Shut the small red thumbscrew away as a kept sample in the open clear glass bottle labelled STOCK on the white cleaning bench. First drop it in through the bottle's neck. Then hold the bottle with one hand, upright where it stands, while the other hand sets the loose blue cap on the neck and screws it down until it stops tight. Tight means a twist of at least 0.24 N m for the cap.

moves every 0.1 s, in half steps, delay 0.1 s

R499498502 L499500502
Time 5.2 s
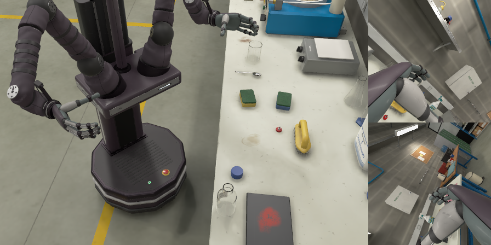C545 R425705462598484510511506401114t515476637i521609641m504609641r487610636l472611618e366670560 L548699568520497402402509480114t515524637i521391641m504391641r487390636l472389618e480678695

Rm500498500
Ri498500500m500476498r500488501l500497502
Ri496500500m501443479r501451491l498472508
Ri495500500m502434452r502429464l501433494
Ri496500500m502455446r504441438l505425460
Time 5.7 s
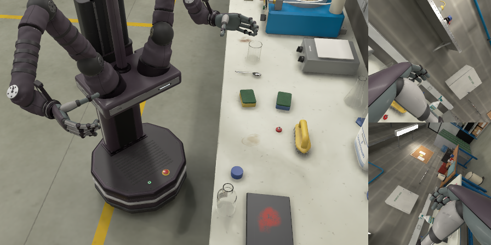C545 R425705462598484510511507401097t515476637i518609641m505565629r488575633l471592625e366670560 L548699568520497402402509480114t515524637i521391641m504391641r487390636l472389618e480678695

Rm502483463r502472451l507455439
Rl504488456
Rm500499495r501499492l502502481
Rt500501500i500499500r500500494l501501494
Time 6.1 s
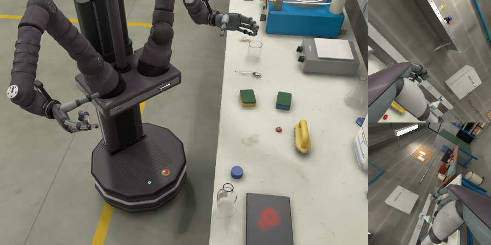C545 R425705462598484510511507401082t515475637i515609641m507535581r491532576l477531567e366670560 L548699568520497402402509480114t515524637i521391641m504391641r487390636l472389618e480678695

R514504508499500502500t500511502i500488500m500500499r500501495
R533512516498498503500t500513502i500488500
R562520527497498508500t500515502i500488500
R587530537496496512500i500488500
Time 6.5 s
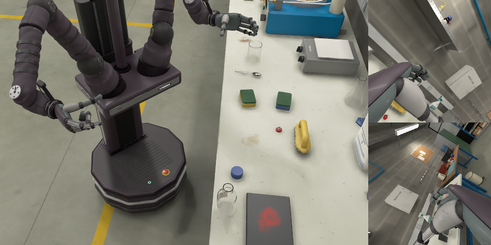C545 R428706463598485510511506401066t515485639i515598641m507535580r491532570l478531563e366670560 L548699568520497402402509480114t515524637i521391641m504391641r487390636l472389618e480678695

R610538546496496517500i500488500
R626544555492494521500i500488500 L500498503
R638548558492494526500t500504498i500488500
R641548561490492527500t500509499i500488500
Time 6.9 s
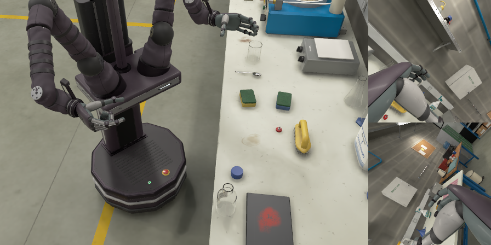C545 R446713471599494513513504401051t515493640i515583641m507535580r491532570l478531563e367669561 L548699568520497402402509480114t515524637i521391641m504391641r487390636l472389618e480678695

R643550562490492532500t500511500i500494500
R641550561490490532500t500511500i500495500
R643550562489490536500t500510500i500497500
R643550562489490536500t500508500
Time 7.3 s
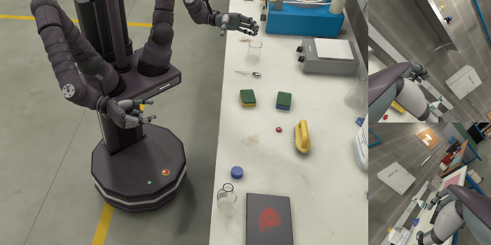C545 R469722480598512518518501402033t515506640i515573641m507535580r491532570l478531563e369669559 L548699568520497402402509480114t515524637i521391641m504391641r487390636l472389618e480678695

R643550562488490538500t500499500i500495499
R641550561486490537500t500507499i501486496m500500497r500500497l500501498
R642552559486490537500t500501500i500501500m499500500r500499500l499500500
R644552560486490537500t500501500i500502501m500500501r500500501
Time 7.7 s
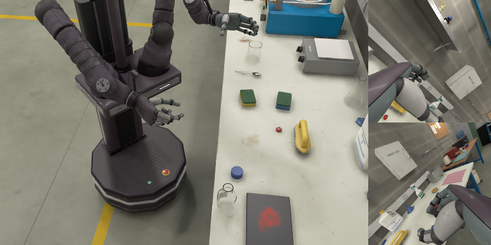C545 R493732490592533522524499403022t515513639i516563638m507535578r491532568l478532562e374670553 L548699568520497402402509480114t515524637i521391641m504391641r487390636l472389618e480678696

R632548556487492535500t499499500i499508502l500500501e566524439
R613542551489494529500e556532434
R593536541492496526500e543542430
R589532536491496523500
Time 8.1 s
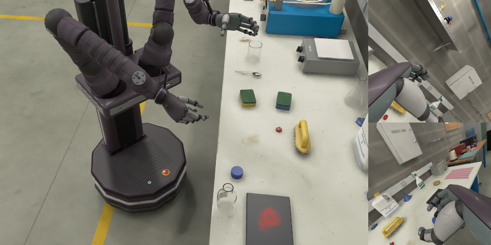C545 R514742499582552525530498404025t515513639i515571640m507535580r491532570l478532563e385674543 L548699568520497402402509480114t515524637i521391641m504391641r487390636l472389618e480678696

R603540541492494526500 L497498500
R622548552489492529500
R636558560490490532500
R641560561491492530500
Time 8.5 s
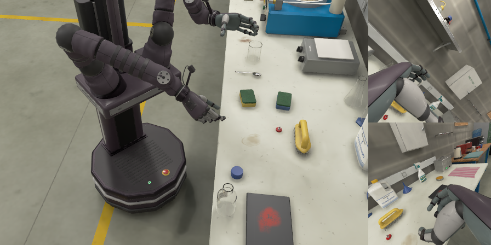C545 R531749505572565524533498406025t514513639i515571640m507535580r491532570l478532563e395682531 L548699568520497402402509480114t515524637i521391641m504391641r487390636l472389618e480678696

R641564561490492527500
R639566559490494525500
R636570560491494523500
R635572559491496520500
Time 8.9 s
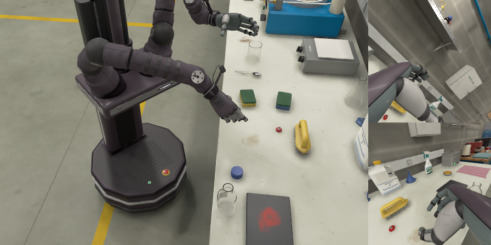C545 R554761515559577524538500408025t514513639i515571640m507535580r491532570l478532563e419694526 L548699568520497402402509480114t515524637i521391641m504391641r487390636l472389618e480678696

R630578558
R626580555495498507500
R613580548
R598574542
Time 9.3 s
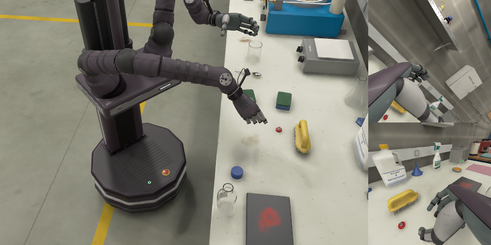C545 R575774524552582524540501409025t514513639i515571640m507535580r491532570l478532563e443708530 L548699568520497402402509480114t515524637i521391641m504391641r487390636l472389618e480678696

R577564533
R557554523
R538540515
R525530510
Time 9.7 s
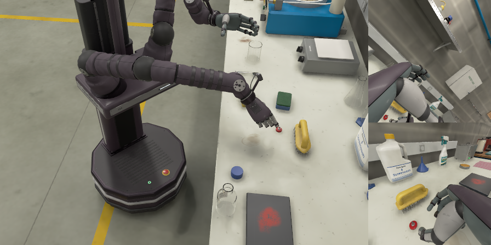C545 R588785530552582523541501409025t514513639i515571640m507535580r491532570l478532563e457721537 L548699568520497402402509480114t515524637i521391641m504391641r487390636l472389618e480678696

hold
hold
hold
hold
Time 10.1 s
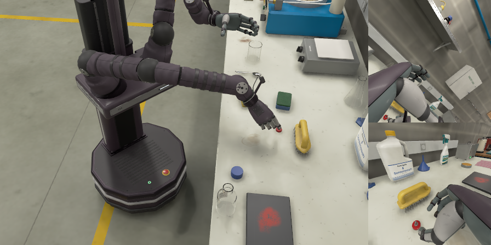C545 R591788531552582523540500408025t514513639i515571640m507535580r491532570l478532563e461725540 L548699568520497402402509480114t515524637i521391641m504391641r487390636l472389618e480678696

hold
L497498500
R497496500
R494494501
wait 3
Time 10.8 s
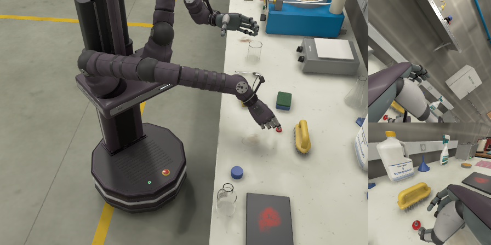C545 R590788531553582523540500408025t514513639i515571640m507535580r491532570l478532563e460725540 L548699568520497402402509480114t515524637i521391641m504391641r487390636l472389618e480678696

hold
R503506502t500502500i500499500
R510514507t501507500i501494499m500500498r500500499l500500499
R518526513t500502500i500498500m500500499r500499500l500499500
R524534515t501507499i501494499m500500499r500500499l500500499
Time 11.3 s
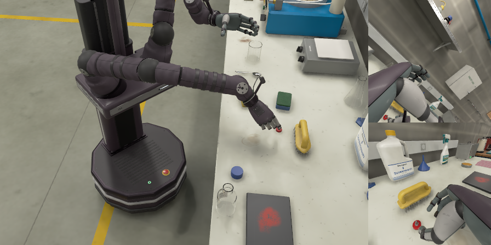C545 R591790531552582523540500408020t515517639i515568640m507535579r491532570l478532562e461726540 L548699568520497402402509480114t515524637i521391641m504391641r487390636l472389618e480678696

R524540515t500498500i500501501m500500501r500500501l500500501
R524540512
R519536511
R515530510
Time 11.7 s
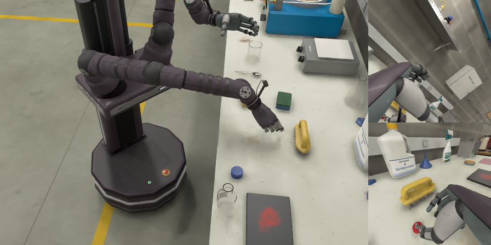C545 R596796533552582523540500408020t515516639i515568641m507535580r491532571l478532563e465732544 L548699568520497402402509480114t515524637i521391641m504391641r487390636l472389618e480678696

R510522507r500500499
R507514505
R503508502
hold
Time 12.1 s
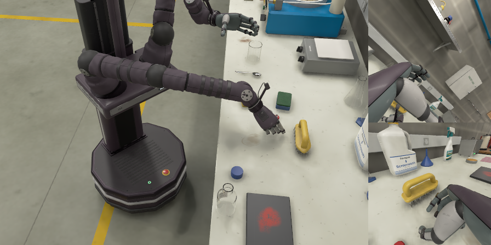C545 R598800534552582523540500408021t515516639i515568641m507535580r491532570l478532563e468737546 L548699568520497402402509480114t515524637i521391641m504391641r487390636l472389618e480678696

hold
hold
R496484502
R495470507
R491456520
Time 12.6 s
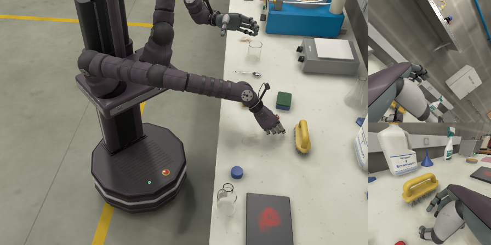C545 R598800535553582523540500408021t515516639i515568641m507535580r491532570l478532563e468738547 L548699568520497402402509480114t515524637i521391641m504391641r487390636l472389618e480678696

R486454537
R484466560
R485484573
R491508575
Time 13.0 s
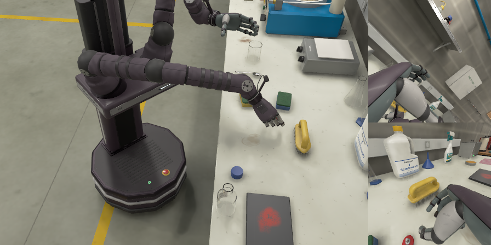C545 R597793541553582523540500408021t515516639i515568641m507535580r491532570l478532563e467731547 L548699568520497402402509480114t515524637i521391641m504391641r487390636l472389618e480678696

R497524567
R504532550
R509530536
R509526521
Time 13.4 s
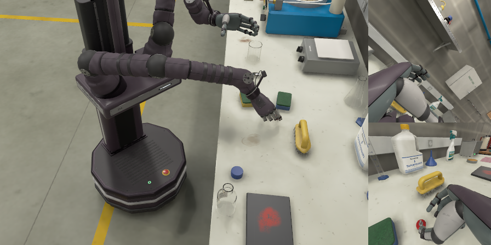C545 R597797552553582523540500408021t515515639i515568641m507535580r491532570l478532563e468729551 L548699568520497402402509480114t515524637i521391641m504391641r487390636l472389618e480678696

R508518513
R504512508
hold
hold
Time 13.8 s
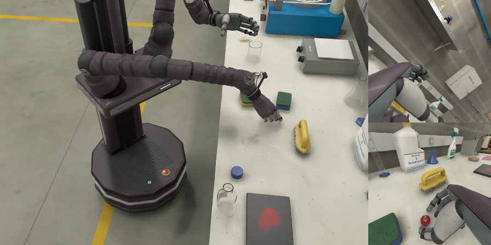C545 R599801554553582523540500408021t515515639i515568641m507535580r491532570l478532563e470732554 L548699568520497402402509480114t515524637i521391641m504391641r487390636l472389618e480678696

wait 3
R497500500
R497502500
R497504500
R497504500
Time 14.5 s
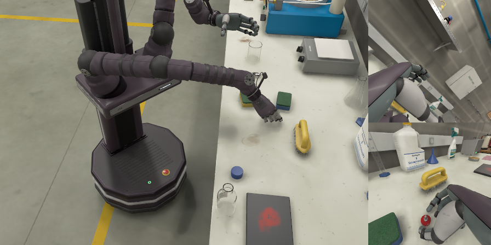C545 R599801554553582523540500408021t515515639i515568641m507535580r491532570l478532563e471733554 L548699568520497402402509480114t515524637i521391641m504391641r487390636l472389618e480678696

R497504500
R497504500
R497504500
R497504500
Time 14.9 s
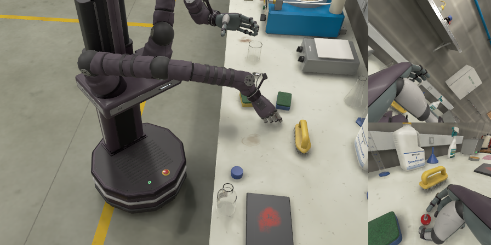C545 R599802554553582523540500408021t515516639i515568641m507535580r491532570l478532563e471734554 L548699568520497402402509480114t515524637i521391641m504391641r487390636l472389618e480678696

R497504500
R497506500
R497498500
Ri499501500
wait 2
Rt499500501
Ri500501500
Rt499505500i500495500
R497502500500502500500
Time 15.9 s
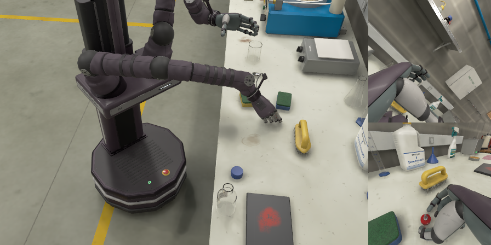C545 R599802554553582523540500408022t515516640i515569641m507535580r491532570l478532563e471734554 L548699568520497402402509480114t515524637i521391641m504391641r487390636l472389618e480678696

Rt499506500i500495500
R498504499t499505500i500495500
Rt499505500i500495500
Rt499505500i500494500
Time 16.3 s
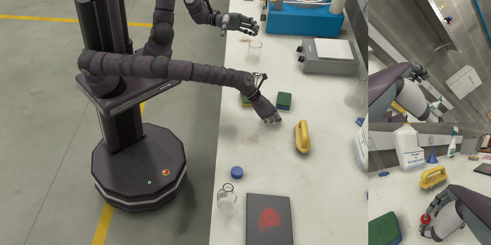C545 R599802554553582523540500408014t516520640i515563641m507535580r491532570l478532563e471734555 L548699568520497402402509480114t515524637i521391641m504391641r487390636l472389618e480678696

Rt499501499i500499499
Rt499505498i500495498m500500499r500500499l500500499
Rt500507498i501493497m500500496r500500496l500500497
Rt499507499i501493498
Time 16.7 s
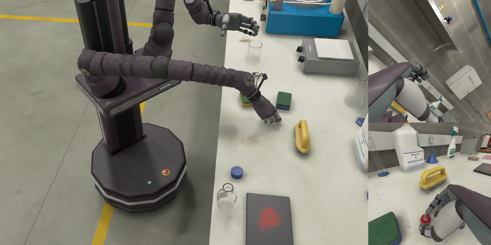C545 R599802554553582523540500408012t516521640i515561640m507535580r491532570l478532563e471734555 L548699568520497402402509480114t515524637i521391641m504391641r487390636l472389618e480678695

Rm500500496r500500496l500500497
Rm500500496r500501496l500501497
hold
R495486497m500500496r500501497l500501497
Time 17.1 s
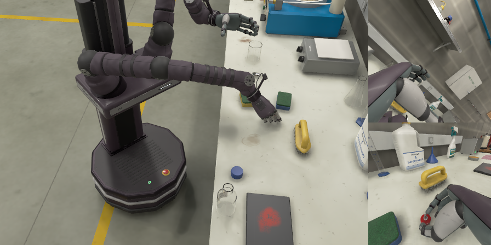C545 R599802554553582523540500408011t516522639i515560640m507535574r491533564l478532559e471734555 L548699568520497402402509480114t515524637i521391641m504391641r487390636l472389618e480678695

R490464490m500500496r500501497l500501497
R478436472500502500500
R464412450500504500500t501504499i500496499m500501498r500501499l500501498
R447402423500510500500i500497499m500501501r500501501l500501500
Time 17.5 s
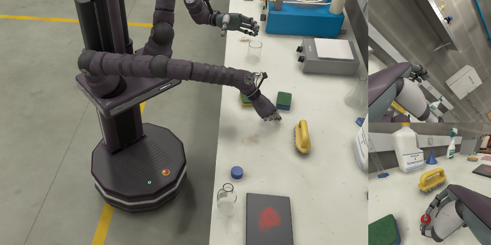C545 R598799552553582522539500408011t515522639i515560640m507535569r491534560l478533555e469731553 L548699568520497402402509480114t515524637i521391641m504391641r487390636l472389618e480678696

R433402401500514500500m500500502r500500502l500500501
R420408385500518500500
R414416375500520500500i500496499m500500502l500499501
R410426370500522500500i500495499m500500501
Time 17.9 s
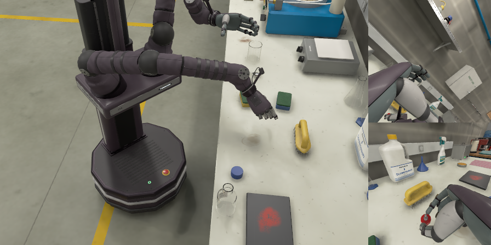C545 R588783538554582519533500405011t516522639i515560640m507536571r491534562l478534555e460718544 L548699568520497402402509480114t515524637i521391641m504391641r487390636l472389618e480678696

R408434366500524500500t501505500i501494499m500500499
R407440365500524500500t501506499i501494498r500500499l500501499
R405444364500526503500t501507499i501493498m500501498r500501498
R405448364500526503500t500505499i500496498r500501499
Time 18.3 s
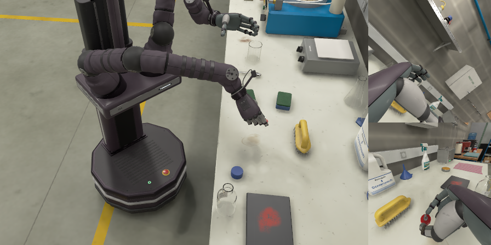C545 R574772516557582511520500402011t516522640i515560641m507536570r491534562l478533556e447708534 L548699568520497402402509480114t515524637i521391641m504391641r487390636l472389618e480678696

R406452363502528501500t500504499i500496499m500500501r500500501
R405456361500528500500l500499501
R404460359500526500500m500499502r500499502
R404464359500524500500
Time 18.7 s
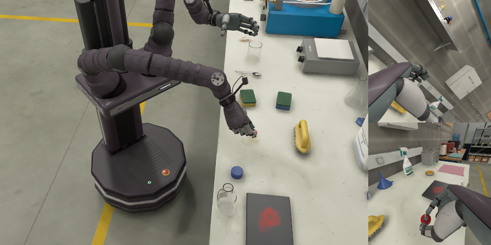C545 R559764493557582503505500400012t516522639i515560641m507536571r491535562l478534555e436702528 L548699568520497402402509480114t515524637i521391641m504391641r487390636l472389618e480678696

R404468359500524500500
R404472359500522500500
R402478357499520502500
R406484363499516502500
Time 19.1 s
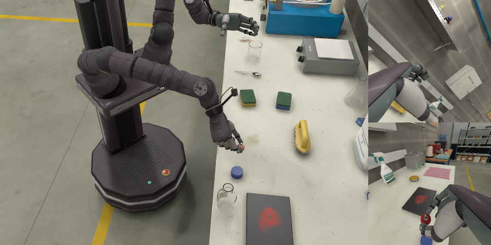C545 R543759469557582495491500400011t516522639i515560641m507535572r491534563l478533556e426701523 L548699568520497402402509480114t515524637i521391641m504391641r487390636l472389618e480678696

R415492374
R429500393498506499500
R441508414
R455512436
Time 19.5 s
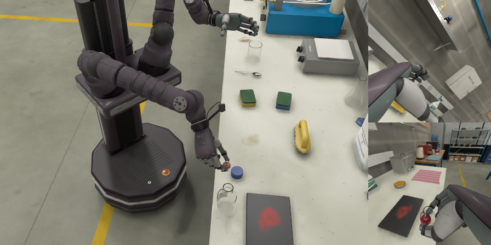C545 R529757447556582491484500401011t516522639i515560641m507535572r491534563l478533556e419704517 L548699568520497402402509480114t515524637i521391641m504391641r487390636l472389618e480678696

R466512454
R479508471
R488504486
hold
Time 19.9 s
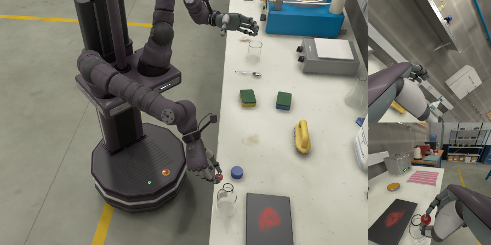C545 R523759438556582490483500401011t516522639i515560641m507535572r491534563l478533556e415707514 L548699568520497402402509480114t515524637i521391641m504391641r487390636l472389618e480678696

hold
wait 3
R500498503
hold
hold
